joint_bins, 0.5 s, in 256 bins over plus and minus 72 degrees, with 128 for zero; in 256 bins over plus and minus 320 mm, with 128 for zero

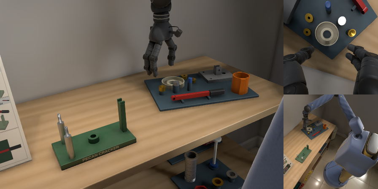R joints 125 19 -126 101 -61 28 57, 776 -58 89, 0 0 -100, -37 93 0, 101, tips 0 -63 177, 15 61 178, -15 61 178. Torso joints 569. Camera -75 464 481, 79 -40 -46, -47 -88 -4

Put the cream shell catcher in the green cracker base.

125 135 135 134 120 123 198 169 128 128 128 128 128 128 128 128 128 128
